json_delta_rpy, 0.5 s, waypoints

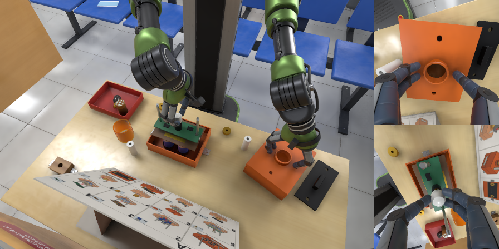R 508 34 150, 5 -2 -100, 94 -34 6, 19, tips 0 -17 143, 12 18 146, -12 19 146. L 513 362 75, 0 -1 -100, 46 89 -1, 63, tips 0 41 146, 12 -39 147, -12 -39 147. Base. Camera 888 181 693, -54 -17 -82, -28 96 -2

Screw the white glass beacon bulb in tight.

{"right": {"position": {"x": 1.3, "y": 0.4, "z": -0.9}, "rotation": {"roll": 0.0, "pitch": -0.5, "yaw": -68.8}, "grip": 0.01, "thumb": {"thumb_x": 0.0, "thumb_y": 32.2, "thumb_z": -18.8}, "index": {"index_x": 0.0, "index_y": -28.3, "index_z": -13.2}, "middle": {"middle_x": 0.0, "middle_y": -29.5, "middle_z": -13.7}}, "left": {"position": {"x": 0.0, "y": -0.2, "z": 0.2}, "grip": 0.49, "thumb": {"thumb_x": 0.0, "thumb_y": 0.0, "thumb_z": 0.1}, "index": {"index_x": 0.0, "index_y": 0.5, "index_z": -0.9}, "middle": {"middle_x": 0.0, "middle_y": 0.1, "middle_z": 0.1}}, "base": {"forward": -0.1, "left": -0.5, "turn_left": 0.0}}
